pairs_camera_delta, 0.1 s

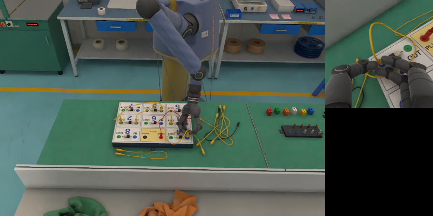R 147 147 1482, -13 99 5, -82 -14 55, 0, tips 0 -13 159, 15 13 162, -15 0 157. Base. Camera 1194, 2 -73 -68

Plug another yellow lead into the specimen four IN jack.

position x=+0 y=+3 z=+3 rotation rx=+2.8 ry=+0.4 rz=-0.4 thumb thumb_x=+0 thumb_y=+20 thumb_z=-14 index index_x=+0 index_y=-21 index_z=-13 middle middle_x=+0 middle_y=-11 middle_z=-7 | base forward=+0 left=+0 turn_left=+0.0
